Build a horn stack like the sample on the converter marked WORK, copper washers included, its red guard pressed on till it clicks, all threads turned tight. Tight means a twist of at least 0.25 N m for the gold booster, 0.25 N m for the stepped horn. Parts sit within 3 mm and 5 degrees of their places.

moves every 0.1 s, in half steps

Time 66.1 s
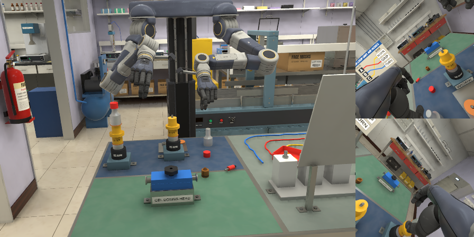C518 R464558512483593468512470405044t515517624i524576625m506576626r490540566l479539560e420561593 L521583540500597475491525596038t515490614i515417615m506457574r490460566l478461559e600542588

R407456493486470515500e441490563 L402538515524488501500e386530457
R407458493486470515500e444484562 L406542513523488503500e391524468
R407458493485470513500e445478561 L420558511522488502500e411522484
R408458494487470513500 L441576510519490502500e430524499
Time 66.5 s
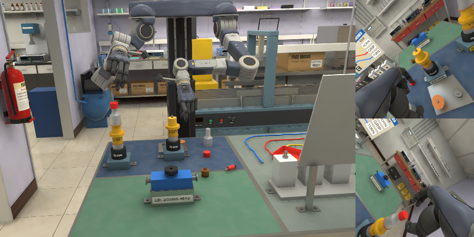C518 R443548509482587454536462415044t515517624i524576625m506576626r490540566l479539560e407558606 L501595543501600492481508598038t515490614i515417615m506457574r490460566l478461559e576548581

R412458495487472513500 L469586507513494503500e461526510
R422462495489474511500 L492586501510496503500e482524516
R444470497491480508500 L502568501506496502500e492518514
R463480499492486507500 L502544501503498502500
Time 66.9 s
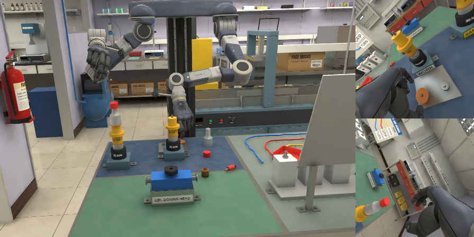C518 R427541507485582444553459426044t515517624i524576625m506576626r490540566l479539560e398550615 L499612543500600500478500597038t515490614i515417615m506457574r490460566l478461559e570553583

R482490501 L503522500
L502506501500500500500
L503498502
hold
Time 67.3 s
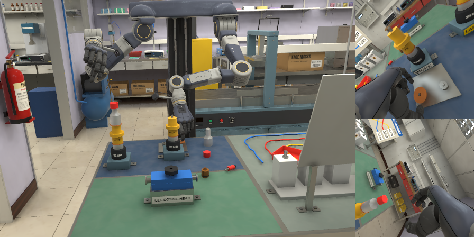C518 R425540507485581443555459427044t515517624i524576625m506576626r490540566l479539560e397549616 L499614543500600500478500597038t515490614i515417615m506457574r490460566l478461559e570554584

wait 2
R503498502
R506500502
L503498502
hold
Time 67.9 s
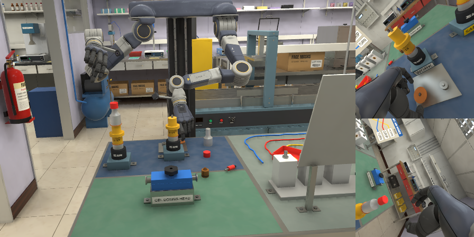C518 R426540507485581443555459427044t515517624i524576625m506576626r490540566l479539560e398550616 L499614543500600500478500597038t515490614i515417615m506457574r490460566l478461559e570554584

hold
hold
L500516503
L500530503
